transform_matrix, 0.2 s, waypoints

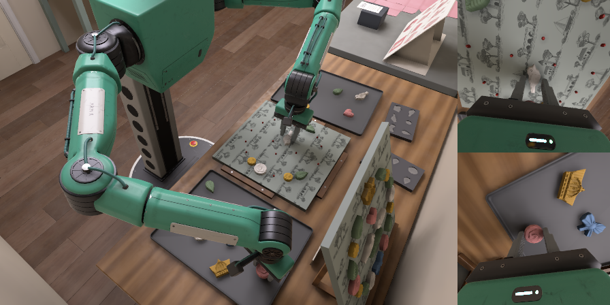R 696 -384 27, 0 0 -100, -98 22 0, 39. L 533 45 36, 0 0 -100, -100 -3 0, 33. Base. Camera 779 -651 810, -37 52 -77, 82 58 0
right matrix: -0.216 -0.976 -0.004 0.696 -0.976 0.216 0.002 -0.384 -0.001 0.005 -1.000 0.027; gripper: 0.039
left matrix: 0.028 -1.000 -0.004 0.533 -1.000 -0.028 0.000 0.045 0.000 0.004 -1.000 0.036; gripper: 0.033
base: 0.000 0.000 0.000

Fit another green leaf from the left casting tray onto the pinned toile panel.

right matrix: -0.148 -0.989 -0.005 0.687 -0.989 0.148 0.003 -0.373 -0.002 0.006 -1.000 0.046; gripper: 0.000
left matrix: 0.045 -0.999 -0.005 0.528 -0.999 -0.045 0.001 0.055 -0.001 0.005 -1.000 0.050; gripper: 0.036
